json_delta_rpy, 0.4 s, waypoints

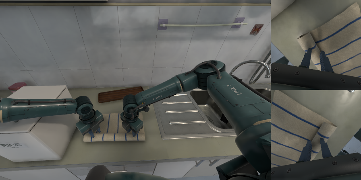R 394 -97 50, -1 -1 -100, -89 -45 1, 26. L 448 88 48, 0 1 -100, 52 -86 0, 25. Base. Camera 112 -26 557, 75 -24 -61, -30 -95 0

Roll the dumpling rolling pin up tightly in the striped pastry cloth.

{"right": {"position": {"x": -28.7, "y": 8.4, "z": 2.3}, "rotation": {"roll": 0.0, "pitch": -0.1, "yaw": 0.0}}, "left": {"position": {"x": 9.0, "y": -1.7, "z": 3.9}}, "base": {"forward": -0.1, "left": -0.1, "turn_left": 0.0}}
